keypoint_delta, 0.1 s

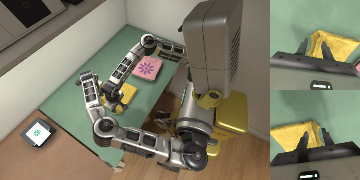R -120 729 316, 0 100 0, -49 0 -87, 43. L -232 729 379, 0 100 0, 50 0 87, 44. Base. Camera 1595, -2 86 51, 100 2 0

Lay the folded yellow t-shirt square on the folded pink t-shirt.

R499511491507495519505502507 L494510495511496514504504507
